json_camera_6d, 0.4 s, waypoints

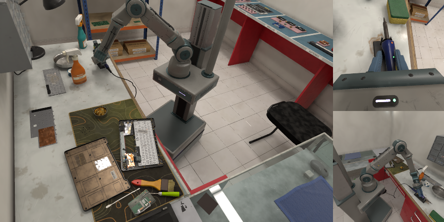R -451 -354 1434, -30 -10 95, 86 -46 22, 31. Base. Camera 1615, 12 -70 -71
{"arm": {"position": [-0.451, -0.354, 1.434], "rotation": [-0.413, -0.882, -0.226, 0.859, -0.460, 0.224], "gripper": 0.031}, "base": [0.000, 0.000, 0.000]}

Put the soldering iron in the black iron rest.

{"arm": {"position": [-0.451, -0.354, 1.434], "rotation": [-0.415, -0.881, -0.226, 0.859, -0.461, 0.223], "gripper": 0.038}, "base": [0.000, 0.000, 0.000]}
